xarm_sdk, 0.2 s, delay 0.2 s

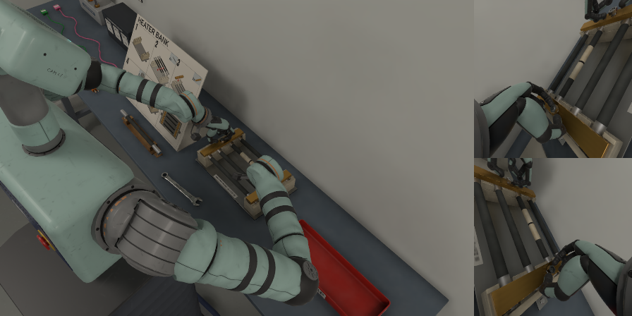R 452 -142 61, -2 0 -100, 95 30 -2, 10, tips 15 23 90, 15 55 92, 5 36 61. L 484 90 59, -1 2 -100, -91 42 1, 9, tips 15 -24 90, 16 -55 91, 6 -37 54. Base. Camera -108 -540 1011, 46 44 -77, 67 -74 -1
right.set_servo_cartesian([452.4, -142.1, 61.1, -179.1, -0.5, 107.6])
right.set_gripper_position(107)
right.move_thumb(14.7, 23.0, 90.4)
right.move_index(14.9, 55.3, 91.5)
right.move_middle(5.2, 36.2, 61.1)
left.set_servo_cartesian([483.9, 90.2, 59.0, 179.2, 0.7, -115.2])
left.set_gripper_position(97)
left.move_thumb(14.9, -24.2, 89.6)
left.move_index(16.1, -54.5, 90.8)
left.move_middle(5.6, -37.5, 53.7)
base.move(0.0, 0.0, 0.0)

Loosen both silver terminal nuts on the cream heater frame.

right.set_servo_cartesian([450.6, -142.5, 59.3, -179.9, 0.0, 83.8])
right.move_thumb(14.3, 22.7, 90.0)
right.move_index(15.4, 55.5, 91.5)
right.move_middle(5.2, 36.3, 61.4)
left.set_servo_cartesian([485.9, 89.5, 59.5, 179.9, -0.1, -136.0])
left.set_gripper_position(93)
left.move_thumb(14.4, -24.4, 89.6)
left.move_index(16.3, -53.7, 90.5)
left.move_middle(5.6, -37.5, 53.3)
